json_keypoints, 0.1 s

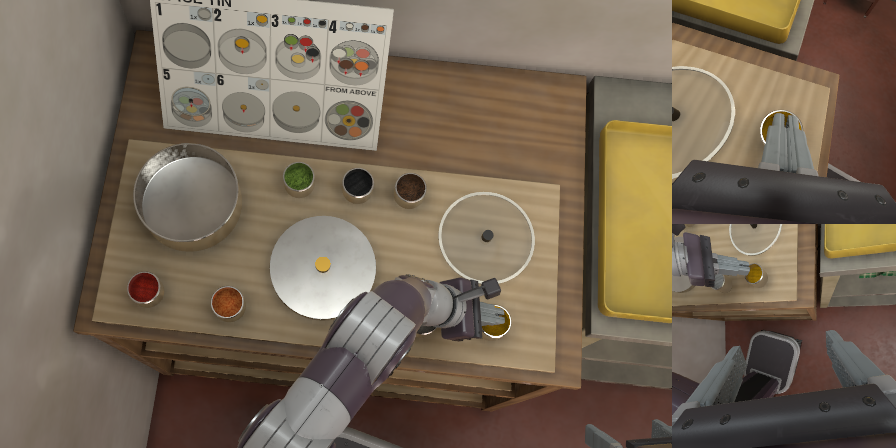R 311 -266 279, 30 31 -90, 41 -90 -18, 94. L 453 -66 91, 26 -66 -70, -93 -36 0, 3. Base. Camera 126 115 1423, 28 9 -96, 35 -94 1
{"right": {"points": [274.6, -303.7, 386.7, 287.6, -214.9, 288.8, 334.1, -317.0, 268.6]}, "left": {"points": [422.1, 13.6, 174.8, 442.1, -70.4, 90.7, 463.8, -62.0, 90.6]}, "base": [0.0, 0.0, 0.000]}

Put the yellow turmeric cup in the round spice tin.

{"right": {"points": [274.8, -303.6, 386.7, 287.7, -214.8, 288.8, 334.2, -316.9, 268.6]}, "left": {"points": [425.2, 6.0, 158.0, 444.1, -78.8, 74.1, 468.8, -69.1, 74.0]}, "base": [0.1, -0.2, 0.000]}
